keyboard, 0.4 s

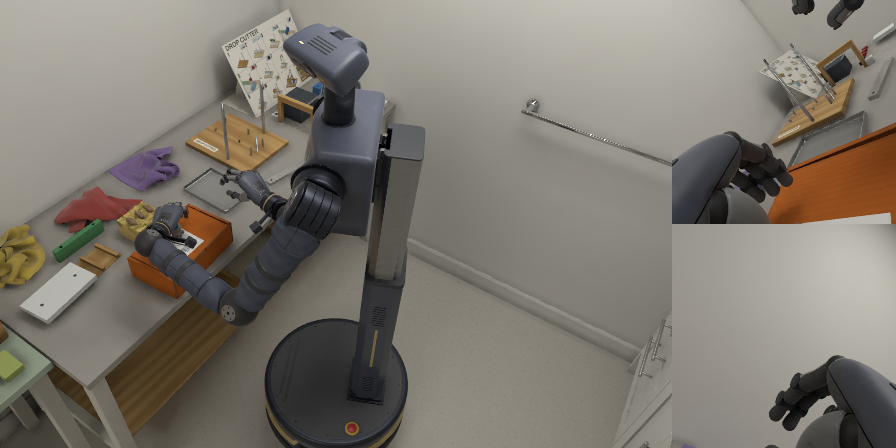R -264 1086 1233, -73 49 48, -33 -86 38, 19, tips 14 30 124, 23 64 125, 6 64 125, -10 41 66, -21 39 60. L -405 1205 1193, 5 87 50, -8 50 -86, 35, tips 17 -26 122, 21 -76 125, 4 -76 125, -13 -77 122, -27 -79 109. Base. Camera 1312, 3 70 71, 100 -4 0

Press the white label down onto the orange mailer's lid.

L> r8 q1 z26 thumb -1 7 -1
